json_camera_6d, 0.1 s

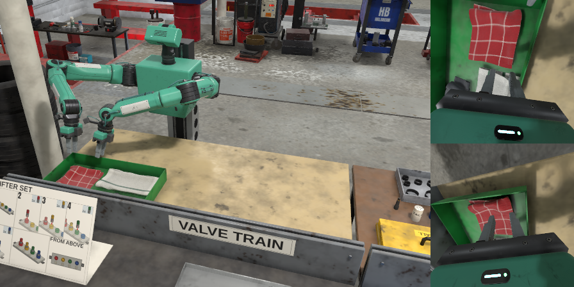R -684 30 1814, -8 95 29, 26 -26 93, 31. L -543 49 1783, -28 90 32, 21 -27 94, 30. Base. Camera 1094, 1 -86 -52
{"right": {"position": [-0.684, 0.030, 1.814], "rotation": [-0.961, -0.151, 0.230, 0.263, -0.261, 0.929], "gripper": 0.031}, "left": {"position": [-0.543, 0.049, 1.783], "rotation": [-0.935, -0.335, 0.117, 0.213, -0.267, 0.940], "gripper": 0.030}, "base": [0.000, 0.000, 0.000]}

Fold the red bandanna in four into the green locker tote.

{"right": {"position": [-0.673, 0.006, 1.825], "rotation": [-0.961, -0.150, 0.231, 0.266, -0.297, 0.917], "gripper": 0.051}, "left": {"position": [-0.509, 0.030, 1.786], "rotation": [-0.944, -0.305, 0.127, 0.224, -0.307, 0.925], "gripper": 0.051}, "base": [0.000, 0.000, 0.000]}
